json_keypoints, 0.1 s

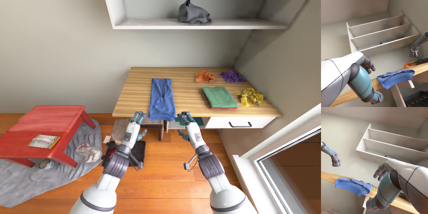R 594 -117 831, 79 37 -49, 53 -1 85, 79, tips 21 9 153, 30 108 155, 6 108 154. L 597 95 828, 79 -35 -50, -53 0 -85, 79, tips 21 -8 154, 30 -108 155, 6 -108 155. Base. Head 0 46. Camera 228 0 1351, 69 0 -72, 0 -100 0
{"right": {"points": [499.2, -160.7, 889.7, 568.2, -116.5, 789.1, 620.3, -117.1, 873.1], "thumb": [20.7, 8.5, 153.3], "index": [30.0, 107.8, 154.6], "middle": [6.0, 107.7, 154.2]}, "left": {"points": [502.1, 137.3, 887.9, 570.8, 95.1, 786.0, 623.8, 95.5, 870.1], "thumb": [21.1, -8.3, 153.5], "index": [29.9, -108.0, 154.9], "middle": [5.6, -108.2, 154.7]}, "base": [0.0, 0.0, 0.000], "head": [0.000, 0.804]}

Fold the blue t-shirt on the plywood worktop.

{"right": {"points": [502.9, -160.5, 869.0, 581.8, -116.5, 775.7, 625.3, -117.2, 865.1], "thumb": [20.9, 8.1, 153.3], "index": [29.9, 108.0, 154.5], "middle": [6.0, 107.8, 154.2]}, "left": {"points": [505.0, 135.3, 867.4, 583.3, 94.8, 771.8, 628.4, 94.7, 861.3], "thumb": [21.2, -8.2, 153.5], "index": [29.9, -107.5, 154.8], "middle": [5.7, -107.8, 154.7]}, "base": [0.2, 0.1, 0.000], "head": [0.001, 0.804]}
